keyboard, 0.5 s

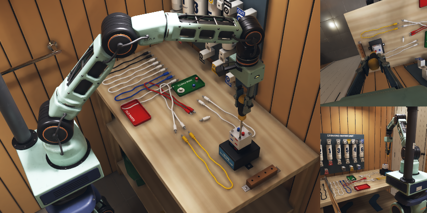R 190 878 871, 0 100 1, -49 0 87, 28. Base. Camera 2037, -6 70 71, 100 9 0

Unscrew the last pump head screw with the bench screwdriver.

> q60 x28
